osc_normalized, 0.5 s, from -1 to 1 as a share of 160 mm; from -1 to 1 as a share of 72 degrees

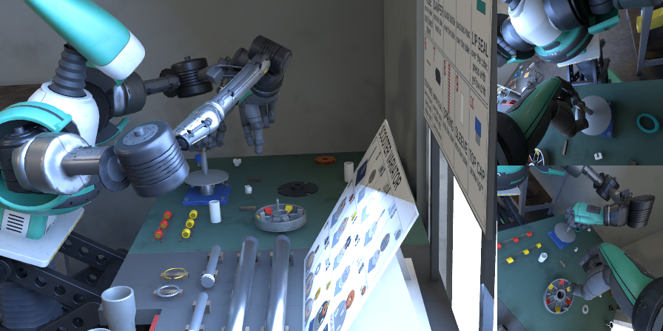R 494 -14 172, 0 0 -100, -33 94 0, 28, tips 15 17 124, 15 77 125, 6 43 74, -10 41 66, -22 39 59. L 366 146 109, -8 11 -99, 87 49 -2, 6, tips 17 -31 106, 18 -60 107, 6 -44 66, -10 -42 59, -21 -41 53. Base. Camera 615 -1486 626, -9 94 -32, 100 7 -7

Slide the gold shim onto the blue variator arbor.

[0.000, 0.000, 0.000, 0.000, 0.000, 0.000, 0.42, 0.000, 0.000, 0.000, 0.000, 0.000, 0.000, 0.000, 0.000, 0.000, 0.000, 0.000, 0.000, 0.000, 0.000, 0.000, -0.002, 0.004, -0.273, 0.113, 0.058, 0.000, 0.97, 0.006, -0.014, -0.002, 0.000, 0.012, -0.004, 0.000, 0.001, 0.001, 0.000, 0.000, 0.000, 0.000, 0.000, 0.000, 0.000, 0.000, 0.000]
